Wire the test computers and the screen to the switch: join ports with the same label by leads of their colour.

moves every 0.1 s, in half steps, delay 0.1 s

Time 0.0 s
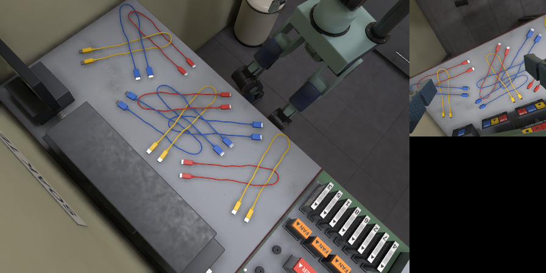C570 R547648399501600500558500418138e627585433

hold
B502498502
B509492509
B517484517
B525477524
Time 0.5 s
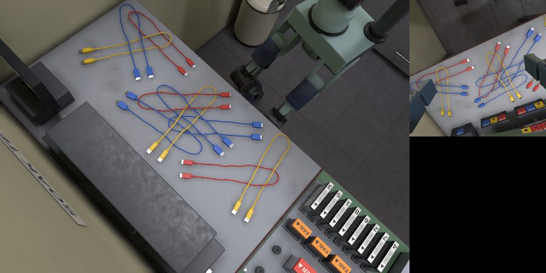C570 R545648398500600500559500419138e625585434

B530472529
B532470532
B532470532
B529473529
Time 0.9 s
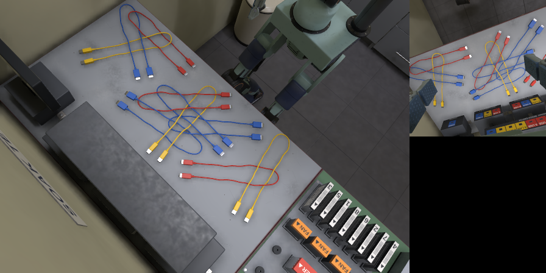C570 R531648391500600500566500425138e610585434

B524478524
B516484517
B507492508
hold
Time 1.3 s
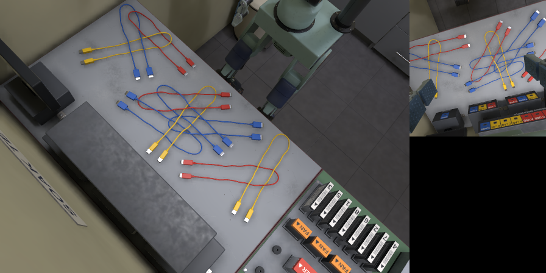C570 R521648386501600501571500430138e596585433

hold
hold
hold
hold
R501504491499496502500
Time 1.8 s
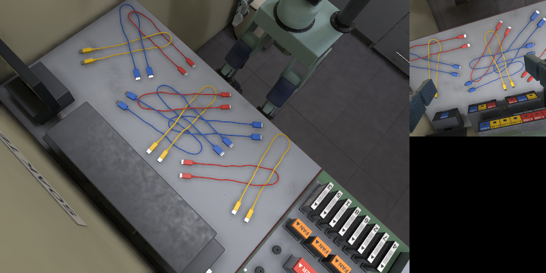C570 R522648386500600500571500429138e595585434

R501512477495492504500
R503522456490484508500
R503528445489478509500
R503532437488474511500
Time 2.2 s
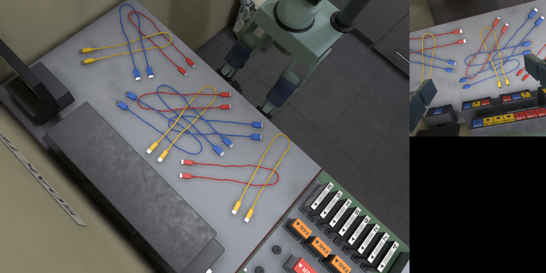C570 R522651381498600497575500434138e596585434

R503532437486476510500
R502522451487482508500
R501514469491488506500
R502506487
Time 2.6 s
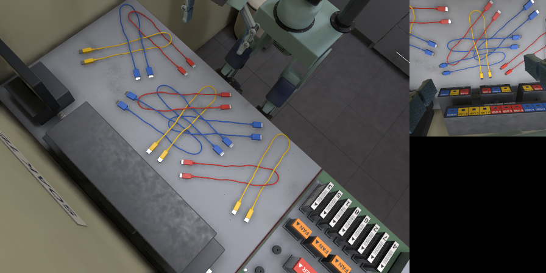C570 R523657368492599487586500448138e596585434

R501502496
hold
hold
hold
R500506500e500506500
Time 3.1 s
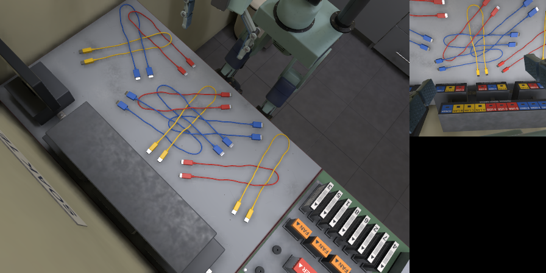C570 R523658367491598485587500450138e596585434

R500518500e500518500
R500532500e500532500
R500542500e500540500
R500552500e500542500
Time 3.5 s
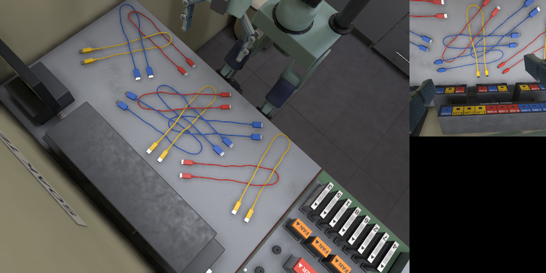C570 R523662367491598485587500450138e596589434

R500550500e500540500
R500544500e500540500
R500538500e500540500
R500536500e500540500
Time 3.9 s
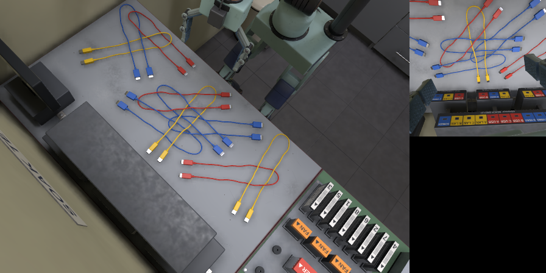C570 R523673367491598485587500450138e596598434

R500536500e500540500
R500540500e500540500
R500540500e500540500
R500542500e500540500
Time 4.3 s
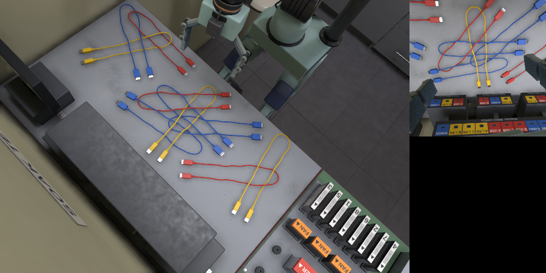C570 R523681367491598485587500450138e596606434

R500538500e500540500
R500538500e500542500
R500540500e500542500
R500536500e500540500
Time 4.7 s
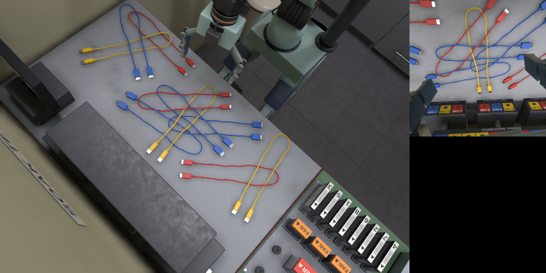C570 R523690367491598485587500450138e596615434

R500526500e502540501
R500512500
hold
hold
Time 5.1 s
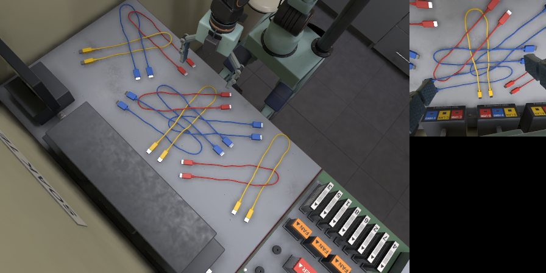C570 R523696367491598485587500450138e597623434

hold
hold
R506504487497498501460
R513510470496500502460
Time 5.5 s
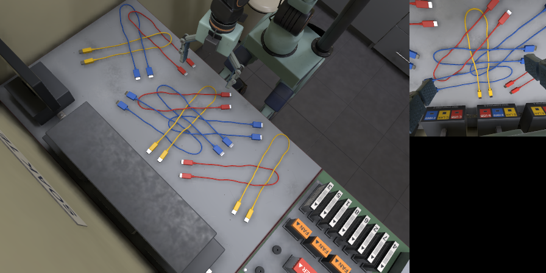C570 R523696366491598485587500450137e596623434

R522516442492500504460
R529522421489500505460
R535524408488500507460
R537524402487500508460
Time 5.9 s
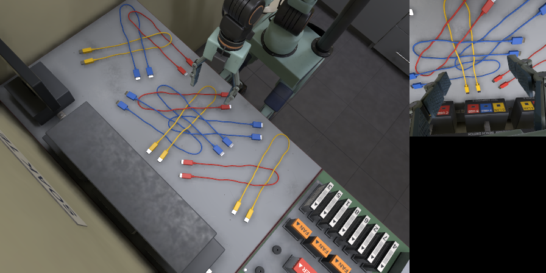C570 R528699353488597479587500450090e596623432

R537524402486500507460
R538526400486500507460
R538526400486500507470
R537524402486500507500
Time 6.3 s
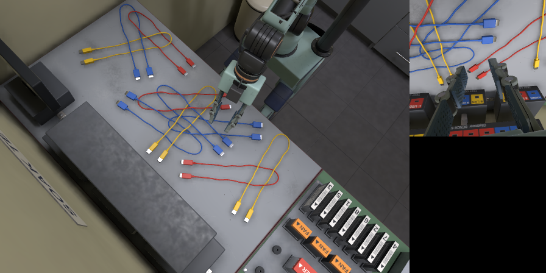C570 R536705331482594470587500450032e595623426

R535524403486500507500
R537524402486500507500
R538524400486500507500
R535524401486500507500
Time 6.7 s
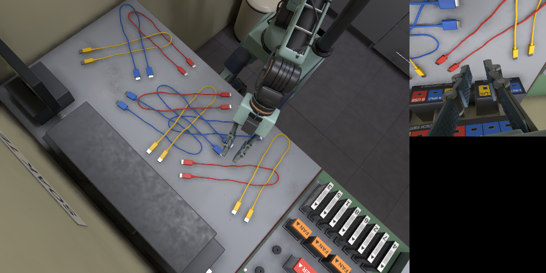C570 R544710310478590462587500450024e593625417

R537526402486500507500e508520441
R534526402486500507500
R527528412488500507500
R514530428489500505500
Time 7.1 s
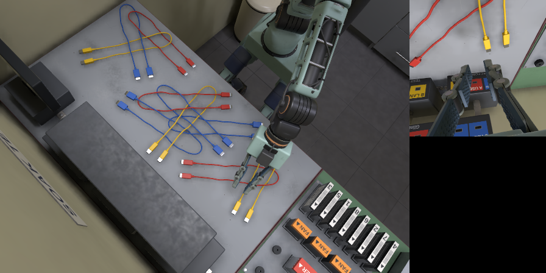C570 R552716289473584453587500450024e594630404

R506528451
R498520474
R495510489
hold
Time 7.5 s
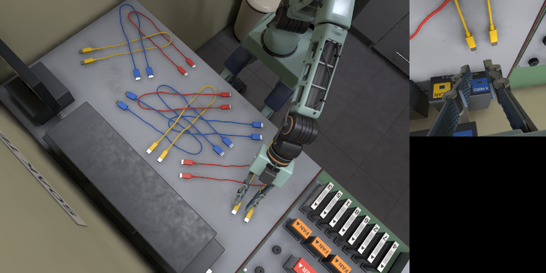C570 R553722279472582451587500450024e595634394

hold
hold
R501514506
R503528509499500502500
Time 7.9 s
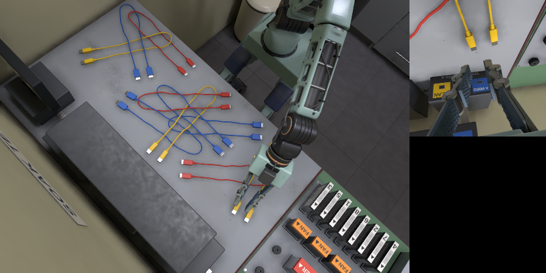C570 R553723280472582451587500450024e594634394

R504544508
R504554508
R501554506
R502540501
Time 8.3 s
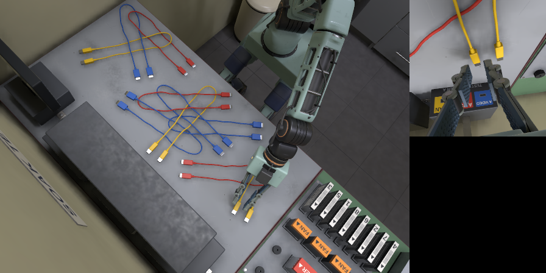C570 R554732281471582450587500450024e595635393

R500526500
R500518500
hold
hold
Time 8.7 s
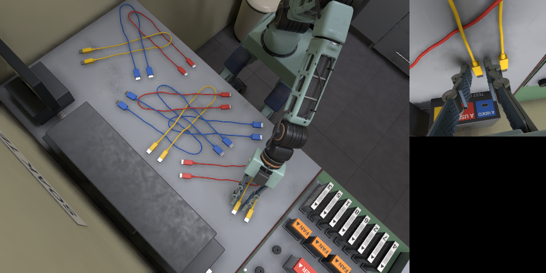C570 R554737281471582450587500450024e596637390

R500500500500502500490
R500500500500502500476
hold
hold
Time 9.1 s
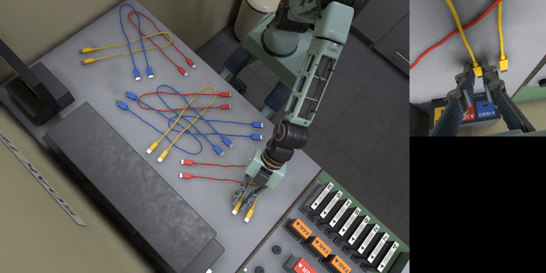C570 R554737281471582450586500449013e596637390

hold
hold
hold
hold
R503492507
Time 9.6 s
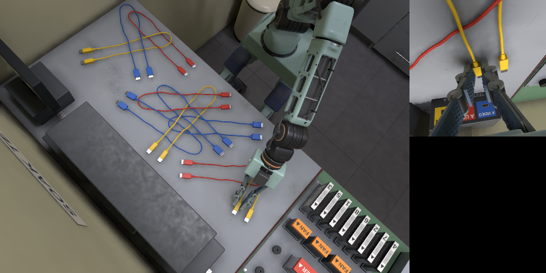C570 R554737281471582450586500449012e596637390

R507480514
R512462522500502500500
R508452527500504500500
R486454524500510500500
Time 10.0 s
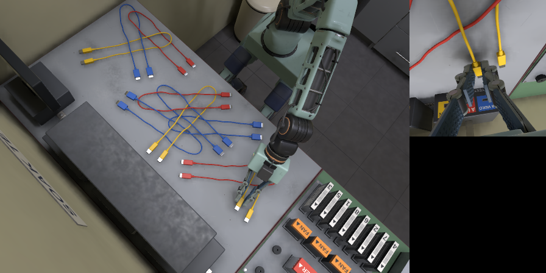C570 R556731285470581450586500448014e597634394

R457462514500514500500
R426474503500520500500
R406484497500524500500
R407500488500520500500
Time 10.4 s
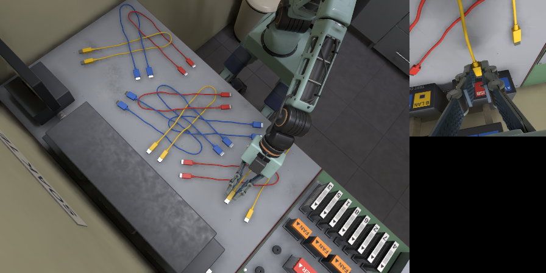C570 R544724288464582454579500438013e597633397

R418514482499516502500
R441524477499510502500
R461528476499506502500
R476522482
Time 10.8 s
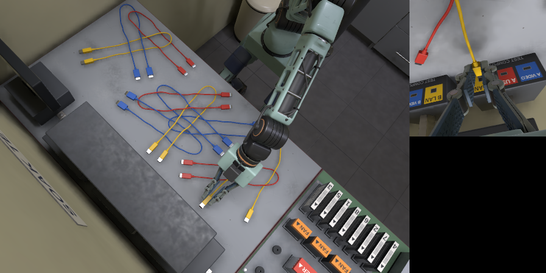C570 R529727283460582459572500430012e591638388

R489512488
R496502495
hold
hold
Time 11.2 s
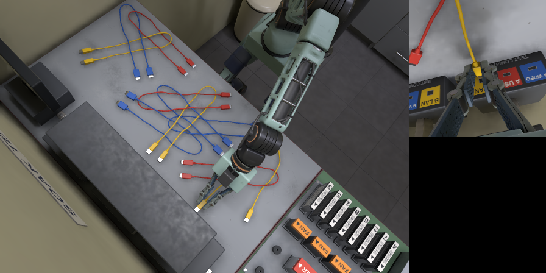C570 R526730281459581458571500430012e590641385

R493498493
R486498486
R486500486
R491500489
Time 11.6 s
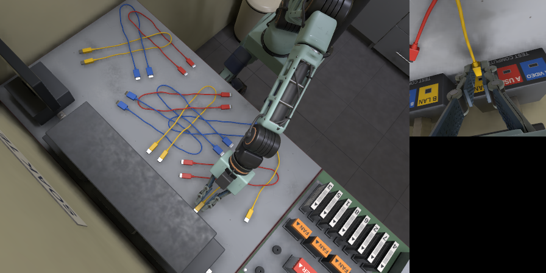C570 R524729279459581459571500430012e589642383

R492500490
R491500492
R491500492
R492500490
